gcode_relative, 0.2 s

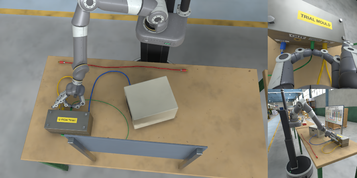R 588 -434 944, 66 -19 -73, 10 -94 34, 0, tips 0 -13 158, 30 106 172, 0 10 161, -30 95 176. Base. Camera 1023 95 2408, -39 -10 -91, -19 98 -3

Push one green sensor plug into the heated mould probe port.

G91 G1 X-2.5 Y-0.9 Z-0.3
